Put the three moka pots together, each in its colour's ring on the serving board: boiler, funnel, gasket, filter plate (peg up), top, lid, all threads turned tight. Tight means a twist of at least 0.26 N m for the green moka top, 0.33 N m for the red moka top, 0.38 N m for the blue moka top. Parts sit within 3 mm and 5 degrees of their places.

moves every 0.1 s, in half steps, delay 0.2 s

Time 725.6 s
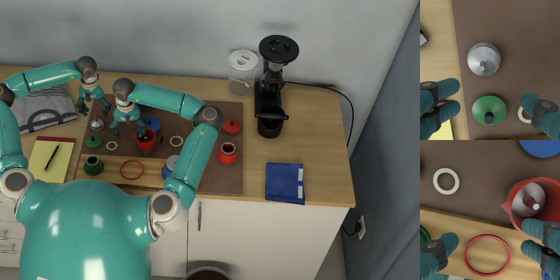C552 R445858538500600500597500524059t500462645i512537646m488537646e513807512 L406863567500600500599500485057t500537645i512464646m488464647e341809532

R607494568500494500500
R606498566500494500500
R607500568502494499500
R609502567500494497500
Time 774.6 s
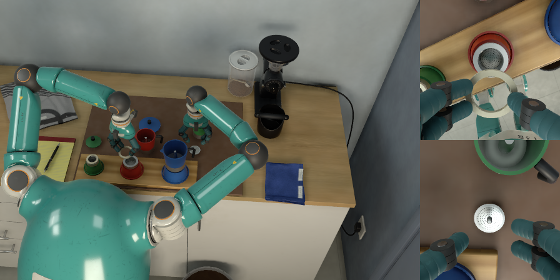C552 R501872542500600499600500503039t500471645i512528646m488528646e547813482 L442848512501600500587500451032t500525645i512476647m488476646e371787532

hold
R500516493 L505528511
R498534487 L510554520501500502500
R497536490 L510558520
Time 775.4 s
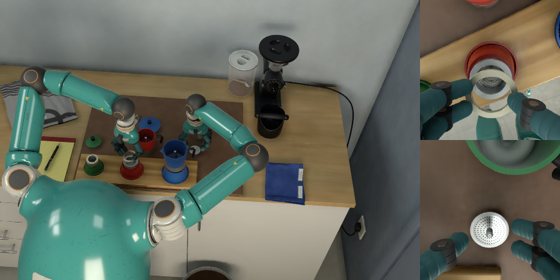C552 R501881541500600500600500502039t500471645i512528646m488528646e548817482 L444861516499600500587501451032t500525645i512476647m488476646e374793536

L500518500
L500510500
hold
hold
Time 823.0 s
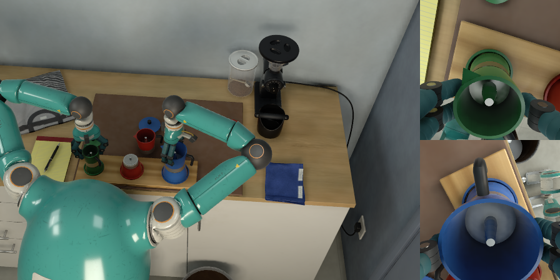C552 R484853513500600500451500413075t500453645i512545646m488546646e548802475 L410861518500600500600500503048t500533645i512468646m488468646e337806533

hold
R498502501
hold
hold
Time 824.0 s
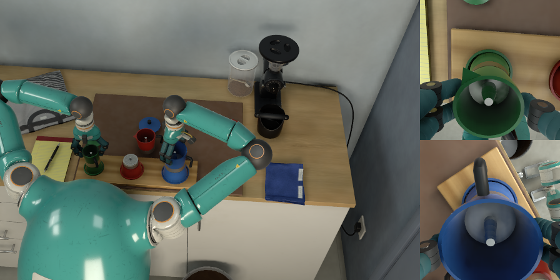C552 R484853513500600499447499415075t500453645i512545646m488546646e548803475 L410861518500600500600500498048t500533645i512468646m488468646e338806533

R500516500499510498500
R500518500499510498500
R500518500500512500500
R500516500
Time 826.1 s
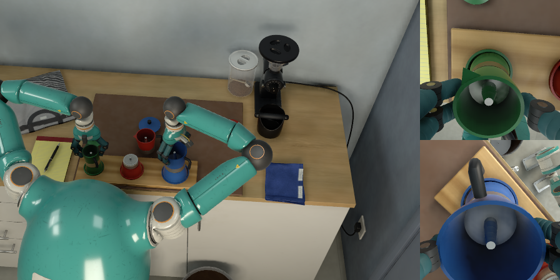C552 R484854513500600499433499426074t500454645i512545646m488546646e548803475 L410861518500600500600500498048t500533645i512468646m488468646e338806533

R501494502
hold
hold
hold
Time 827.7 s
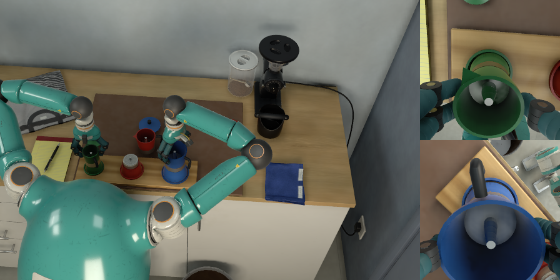C552 R484854513500600499432499426074t500454645i512545646m488546647e548803475 L410861518500600500600500498048t500533645i512468646m488467646e338806533

hold
R500502500
R500504500
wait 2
L500504500500518500500
L500506500500554500500
L500508500499580498500
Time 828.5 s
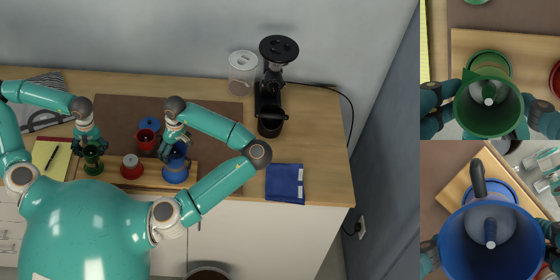C552 R484854513499600499432499426074t500454645i512545646m488546646e548803475 L410861518500600500600500497048t500533645i512468646m488468646e338806533

L498508501499588498500
L498510501500588500500
L500510500500588500500
L500508503498588501500
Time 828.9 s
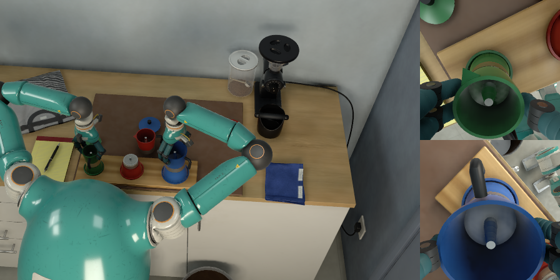C552 R484854513499600499432499426074t500454645i512545646m488546646e548803475 L410861518500600501582500443048t500533645i512468646m488468646e338809535

L500510503497588500500
L500510503499582498500
L501508502500574500500
L501510502500570500500
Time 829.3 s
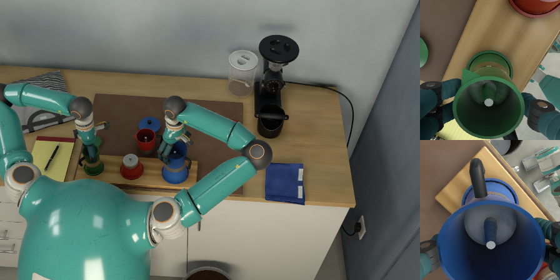C552 R484854513499600499432499426074t500454645i512545646m488546646e548803475 L410861518501600500523500403048t500533645i512468646m488468646e339815537

L500510503500570500500
L501510502498570501500
L501508502498570501500
L501508502497572500500
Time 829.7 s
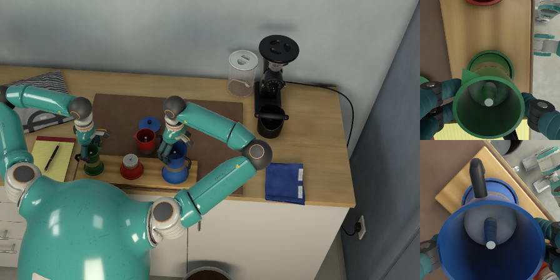C552 R484854513499600499432499426074t500454645i512545646m488546646e548803475 L410862518500600501472501404048t500533644i512468646m488468646e340818538

L501510502499568498500
R501500502 L501500502500472500500
hold
hold
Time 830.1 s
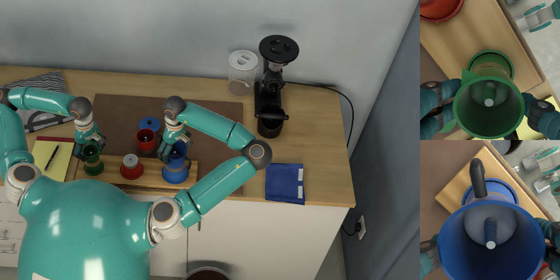C552 R484854513500600499432499426074t500454645i512545646m488546647e548803475 L410861518500600500451500413048t500533645i512468646m488468646e341821538

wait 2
L501506502
L500510500500502500500
L500512500500506500500
L501514502500508500500
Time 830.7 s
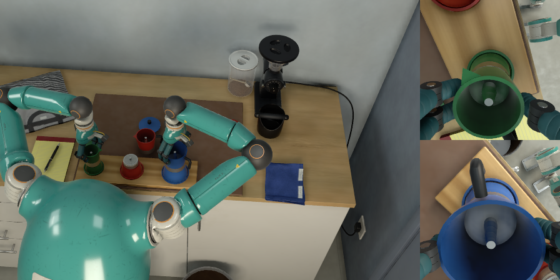C552 R484854513499600499432499426074t500454645i512545646m488546647e548803475 L410861518500600500459500409048t500533645i512468646m488468646e341820538

L501514502500508500500
L501514502500510500500
L501516502498510501500
L501514502498510501500
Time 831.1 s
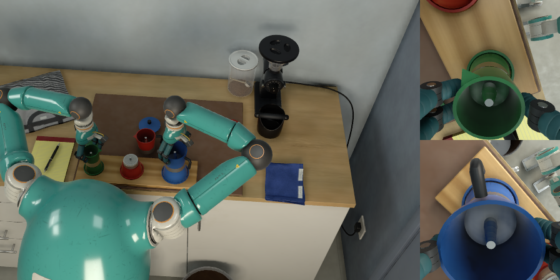C552 R484854513499600499432499426074t500454645i512545646m488546647e548803475 L410862517500600501455501411048t500533644i512468646m488468646e341821538

L501514502500510500500
hold
hold
L501500502500500500500
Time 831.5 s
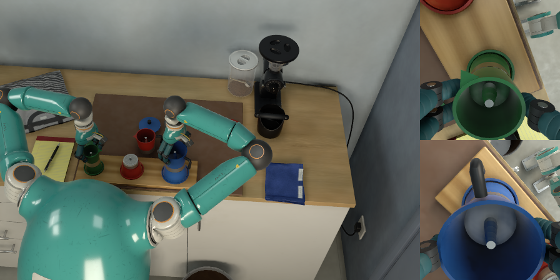C552 R484854513499600499432499426074t500454645i512545646m488546647e548803475 L410862518500600501450501413048t500533644i512469646m488468646e341821539

hold
hold
hold
L500500500500500500500
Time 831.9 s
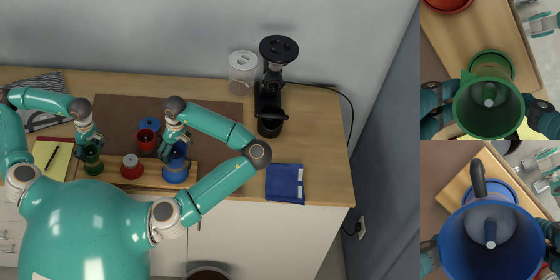C552 R484854513500600499432499426074t500454645i512545646m488546646e548803475 L410862518500600501450501413048t500533645i512468646m488468646e341821539

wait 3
Rt500531494m500473496 L501502502t500471490i500523494m500523494
R500500500500502500500t500515499i500488499m500487499 L501508502498504501500t500485497i500511498m500511498
Rt500499500i500500501m500500501 L501512502498506501500t500501500i500500501m500500501
R498502501500502500500t500498500i500502500m500502500 L501514502t500502500i500498500m500498500
Rt500498500i500503500m500503500 L501512502500504500500t500502500i500497500m500497500
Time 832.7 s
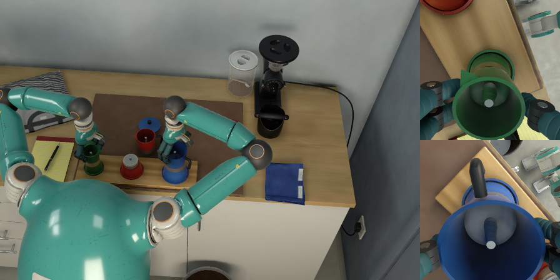C552 R484854513499600499432499427074t500454645i512545646m488546646e548803475 L410862518500600501450501414048t500533645i512468646m488468646e341821539

Rt500497500i500503500m500503500 Lt500503500i500496500m500496500
R500494500t500493500i500506500m500506500 L500494500t500505500i500494500m500494500
R500462500500494500500t500494500m500504500 L500464500500498500500t500505500i500494500e499470496
R500430500500484500500t500497500 L498436507500496500500i500496500e495444489
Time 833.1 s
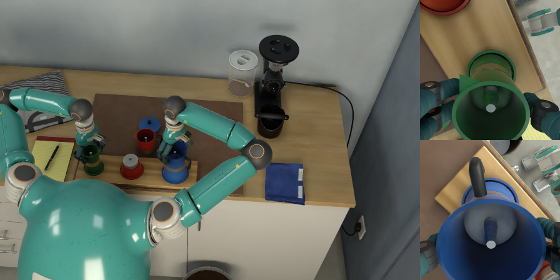C552 R484854513499600499431499427081t500451645i512548646m488549647e548803475 L410864518500600501447501415054t500537645i512466646m488465646e341823539

R499436498500462500500e494484499 L493434538e483450483
R499462498500442500500e495496504 L487452569498498501500t500500501e470462480
R501484502502432499500 L482498587e468492484
R501492502502430499500 L484544589
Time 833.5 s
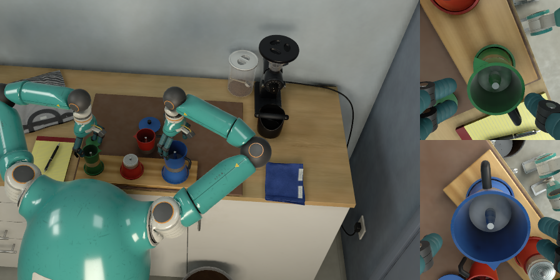C552 R484843513499600499443499418090t500446645i512553647m488553647e547799474 L409853521500600501449501414064t500541645i512461646m488461646e339814537

R500500500500430500500 L485574581500498500500
R500502500500432500500 L487584569
R500504500502442499500 L489576555
R500502500502454499500 L491560542500500500500
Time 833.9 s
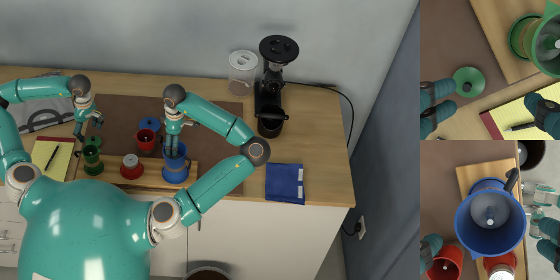C552 R484841513499600500499500400090t500446645i512553646m488553647e547802476 L405862542499600499450499413063t500541646i512461646m488461646e333820535

R500502500500474500500 L497534522
R500500500500490500500
R500500500 L500500500
hold
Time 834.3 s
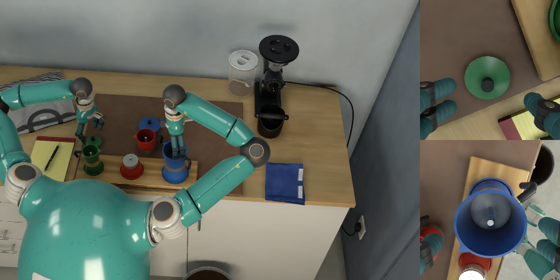C552 R484841513500600500526500404090t500446645i512553646m488553647e547803477 L403873549499600499450498413063t500541646i512461646m488461646e332824535

L500502500t500496500i500504500m500504500
L502514499502500499500t500488500i500512500m500512500
L502526496t500488500
L499526496502500499500t500488500i500512500m500512500
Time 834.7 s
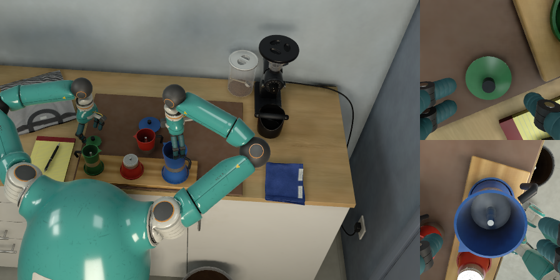C552 R484841513500600500527500404090t500446645i512553646m488553647e547803477 L403873549499600499450499413063t500540646i512461646m488461646e332825535

L500522497t500488500i500512500m500512500
L500516500t500495499i500503500m500503500
L500512500t500486495i500510497m500510497e496498498
Lt500498500i500501500m500501500
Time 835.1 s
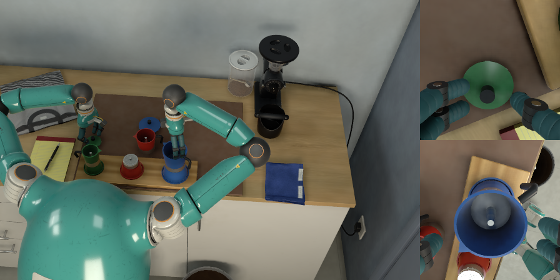C552 R484841513500600500527500404090t500446645i512553646m488553647e547803477 L403878549500600500450500413031t500524646i512477647m488477646e331827535

L500502500t500489497i500509498m500508498
Lt500503502i500500501m500499501
Lt500496499i500504500m500503500
R498500504t500507500i500495500m500496500 Lt500501502i500501501m500500501
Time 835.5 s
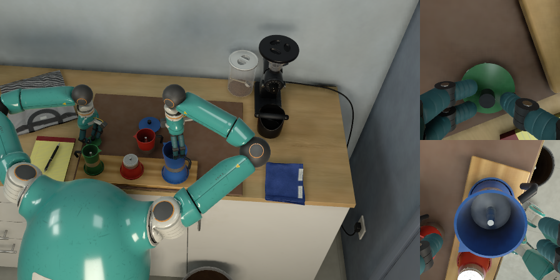C552 R484841513500600500527500404090t500446645i512553646m488553647e547803477 L403880549500600500450500413017t500516644i512482645m488482645e331827534

R485496531500498500500t500515500i500488500m500488500 Lt500498501i500503501m500502501
R471492561500496500500t500513500i500488500 L501500502500502500500t500498502i500503501m500503501
R457494584499494498500i500488500m500488500e445494563 Lt500497501i500504501
R451500596499494498500i500488500m500488500e435484560 Lt500496500i500505500m500504500
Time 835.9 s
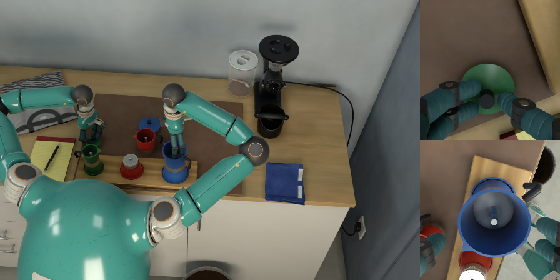C552 R483841516500600500528500404080t500452645i512549646m488549647e545803479 L403880549500600501450500413016t500516645i512484646m488482646e331827534

R451514598500494500500t500502500i500488500m500488500e431488558 Lt500495500i500506500m500505500
R452528597503494500500t500507500i500488500m500488500 Lt500495500i500506500m500505500
R455540595503494500500t500511500i500488500m500488500 Lt500499500i500506500m500502500
R454548593502494499500t500512500i500488500m500488500 Lt500497498i500502499m500502499
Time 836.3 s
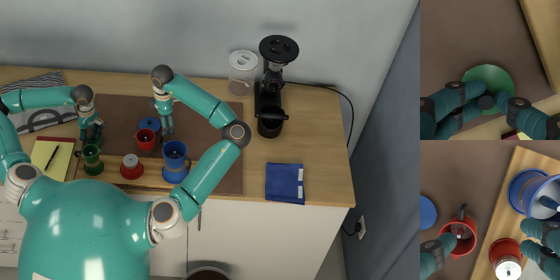C552 R471842538500600499533499405055t500460645i512533647m488533647e527802496 L403880549500600501449500414007t500512646i512489647m488487647e331827535

R455554590502494499500t500512500i500495500m500494500 Lt500494497i500503498m500504498
R456558589503494500500t500510500i500495500m500495500
R462566583503494500500t500502499i500497499m500496499 Lt500493497i500504498m500505498
R466572572t500502500i500498500m500498500 Lt500494498
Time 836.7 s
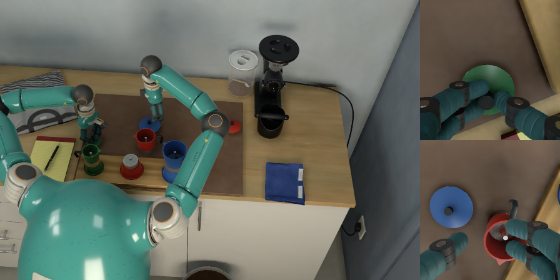C552 R462851556501600499536499407032t500472645i512522647m488522647e515806505 L403880549500600500449500414005t500511646i512491647m488487647e331827535

R479576545501498502500t500501500m500498500
R491568519t500505499i500497499m500497499 L500494497
R499542506502498499500t500499500i500499500m500500499 L502464489500496500500
Rt500502499i500497499m500498499 L503428480500492500500
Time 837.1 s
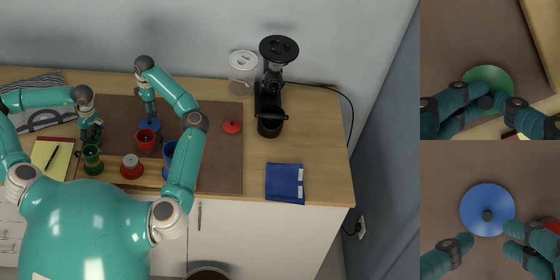C552 R455868571500600499539499408025t500477645i512520646m488519647e501817513 L403880549500600500449500414004t500510645i512491647m488488646e331827535

Rt500500501i500501501m500502501 L504406465500490500500
Rt500501500i500499500m500499500 L504398452500490500500e509448498
Rt500504499i500498499m500497499 L507396445498488501500e514444495
Rt500501500i500501500m500501500 L509400438498484501500e519442496
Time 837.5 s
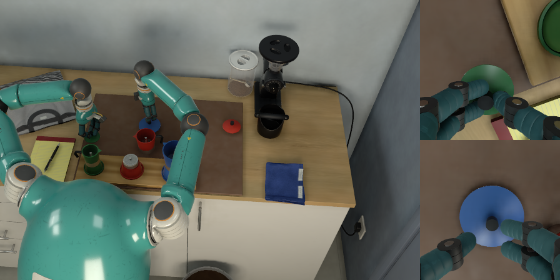C552 R455872571501600500540499408022t500479645i512518646m488518646e501818513 L404863543500600501455501411004t500510645i512491647m488488646e332818534

Rt500500501 L510414423498480501500
L509428411498478501500
L508446417498480501500
L509462431498484501500
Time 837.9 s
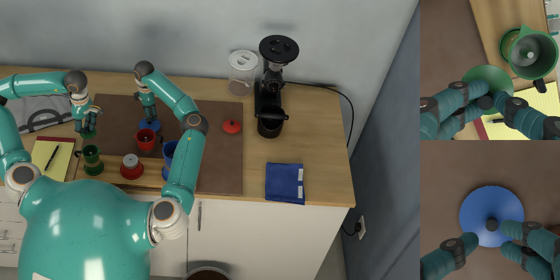C552 R455872571501600499540499408021t500480645i512518646m488518646e501818513 L406845530500600500465501406004t500510645i512491647m488488646e335809533

L506480461
hold
L500500500499498498500
hold
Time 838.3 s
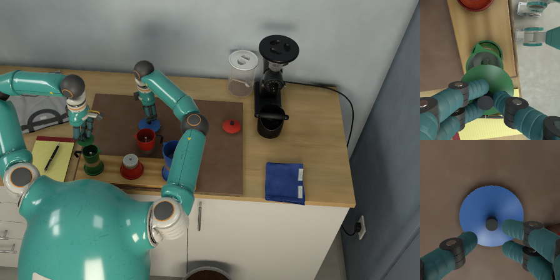C552 R455872571500600500540499408023t500479645i512519646m488519646e501818513 L408835515500600500476500403004t500510645i512491647m488488646e340801533

hold
hold
hold
R502518499501500502500 L504528505
R503536500 L508552507e498518507
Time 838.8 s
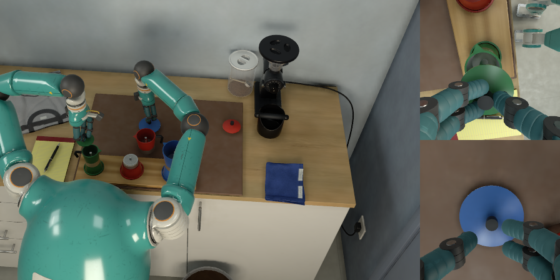C552 R455872571500600500540499408023t500479645i512519646m488519646e501818513 L408835515500600500476500403004t500510645i512491647m488488646e340801532

R504538502 L509556506
R500526500 L506548505
R499522498 L502540503
R498514501 L500528500
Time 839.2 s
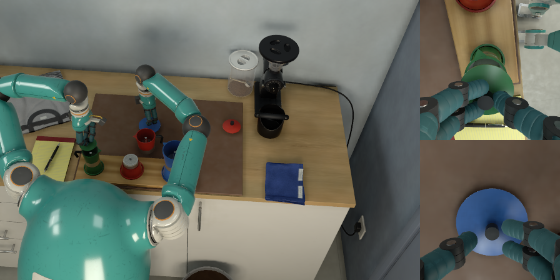C552 R455878571500600500540500408023t500479645i512519646m488519646e503821513 L409845517500600500476500403004t500510645i512491647m488488646e339806534

R500508500 L502522499
L500516500
L500510500
hold
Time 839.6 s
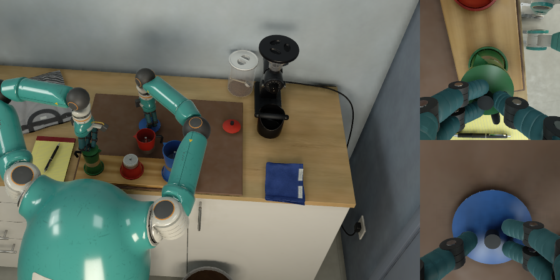C552 R455881571500600500540500408023t500479645i512519646m488519646e503822513 L410851517500600500477500403004t500510645i512491647m488488646e339808535

L500500500
hold
Rt500504500i500497500m500497500 Lt500496498i500503499m500503499
R500500500500502500500t500505500i500496500m500496500 L500500500501502502500t500498500i500501500m500501500
R500500500500504500500t500505500 L500500500501504502500t500501500i500499500m500499500
Rt500505500i500496500m500496500 Lt500502500i500498500m500498500
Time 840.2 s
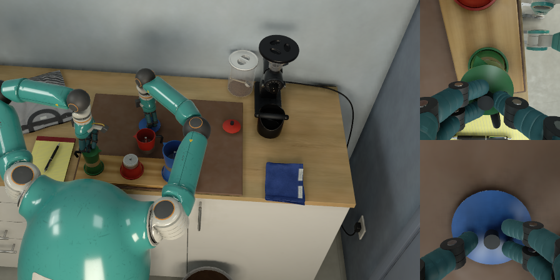C552 R455881571500600500540500408020t500481646i512518646m488518646e503822513 L410852517500600500476500403004t500510645i512491647m488488646e339809535

Rt500505500i500496500m500496500 Lt500503500i500496500m500497500
Rt500505500i500496500m500496500 Lt500504500i500495500m500495500
Rt500505500i500496500m500496500 L500498500t500513500i500486500m500487500
Rt500501500i500499500m500496500 L500488500t500520500i500480500m500480500
